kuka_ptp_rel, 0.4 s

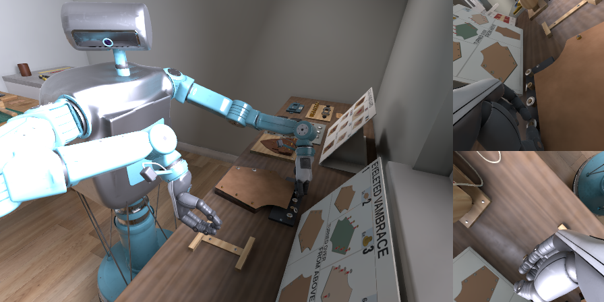R joints 114 52 -105 131 60 -76 -96, 528 -214 162, 94 0 -34, -34 0 -94, 12, tips 15 34 124, 21 60 125, 4 61 125. L joints 75 18 -46 45 79 -73 -58, 661 163 20, 0 0 -100, -36 93 0, 4, tips 18 -32 107, 19 -60 108, 7 -43 67. Torso joints 230. Base. Camera 717 -557 569, -37 79 -49, 90 43 1

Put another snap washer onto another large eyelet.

R: PTP_REL {A1 0.02, A2 -0.07, A3 0.01, A4 0.03, A5 0.01, A6 -0.06, A7 0.07}
L: PTP_REL {A1 -1.92, A2 4.41, A3 0.54, A4 9.76, A5 -0.71, A6 -1.25, A7 6.85}
L: GRIP(0.0)
L: SET_middle({middle_x 0.0, middle_y -0.5, middle_z -1.1})
